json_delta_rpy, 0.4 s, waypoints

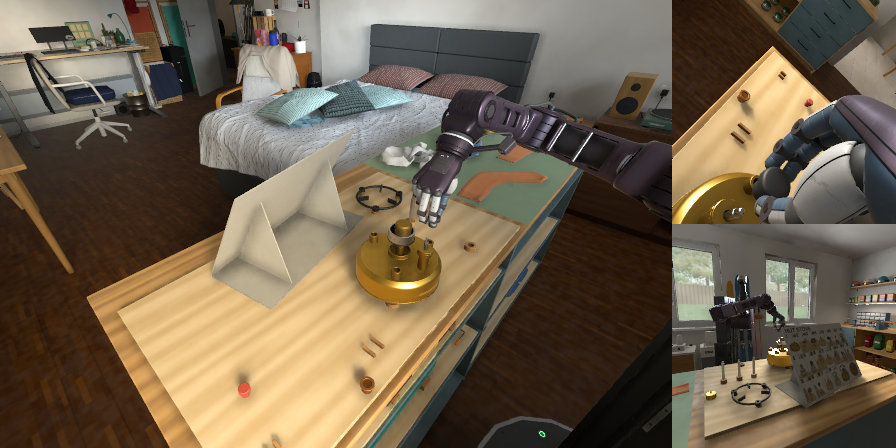R 376 -349 227, 0 0 -100, 86 50 0, 17, tips 12 23 104, 20 52 105, 5 53 105, -9 36 47, -18 35 43. Base. Camera 692 93 573, -22 -79 -58, -96 28 -1

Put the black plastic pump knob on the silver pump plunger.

{"arm": {"position": {"x": -2.7, "y": -7.7, "z": -25.1}, "rotation": {"roll": 0.0, "pitch": -0.1, "yaw": -0.9}, "grip": 0.03, "thumb": {"thumb_x": 1.2, "thumb_y": 10.3, "thumb_z": -2.8}, "index": {"index_x": -1.3, "index_y": -7.6, "index_z": -2.6}, "middle": {"middle_x": -0.1, "middle_y": -3.2, "middle_z": -1.1}, "ring": {"ring_x": 0.7, "ring_y": -1.5, "ring_z": 0.5}, "little": {"little_x": 0.3, "little_y": 0.0, "little_z": 0.0}}, "base": {"forward": -0.4, "left": -0.2, "turn_left": 0.0}}
